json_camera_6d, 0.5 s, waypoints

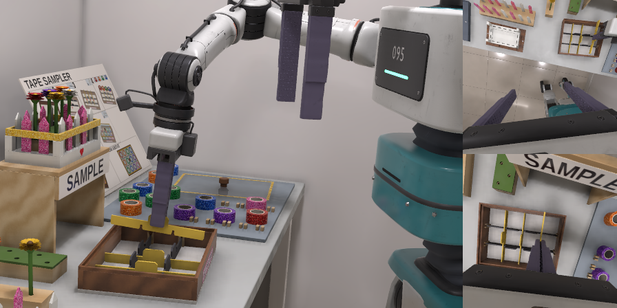R -127 113 1251, -15 96 22, 10 -20 97, 2. L 84 -68 903, -6 97 21, -14 -22 97, 128. Camera 458, 6 -97 -21
{"right": {"position": [-0.127, 0.113, 1.251], "rotation": [-0.982, -0.173, 0.069, 0.104, -0.203, 0.974], "gripper": 0.002}, "left": {"position": [0.084, -0.068, 0.903], "rotation": [-0.988, -0.033, -0.148, -0.137, -0.222, 0.965], "gripper": 0.128}}

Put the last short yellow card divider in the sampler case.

{"right": {"position": [-0.120, 0.125, 1.254], "rotation": [-0.983, -0.168, 0.069, 0.104, -0.214, 0.971], "gripper": 0.000}, "left": {"position": [0.082, -0.067, 0.903], "rotation": [-0.989, -0.034, -0.146, -0.135, -0.222, 0.966], "gripper": 0.128}}
